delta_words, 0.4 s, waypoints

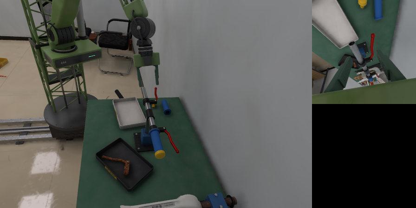R 25 483 733, 19 92 -35, 97 -13 19, 67. Camera 694, 8 63 77, 99 -12 0

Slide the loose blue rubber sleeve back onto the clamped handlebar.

R right 34 down 48 away 81 tipaway 9 ccw 1 tipleft 5 close 14
